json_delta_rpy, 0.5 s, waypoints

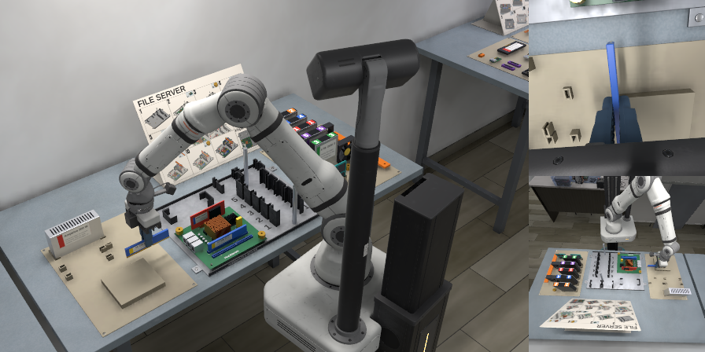R 503 298 75, 0 0 -100, -99 12 0, 5. Base. Camera -610 945 1208, 57 -57 -59, -71 -70 -1

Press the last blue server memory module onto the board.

{"arm": {"position": {"x": -109.3, "y": -153.7, "z": 10.1}, "rotation": {"roll": -0.2, "pitch": 0.2, "yaw": 0.0}, "grip": 0.03}}
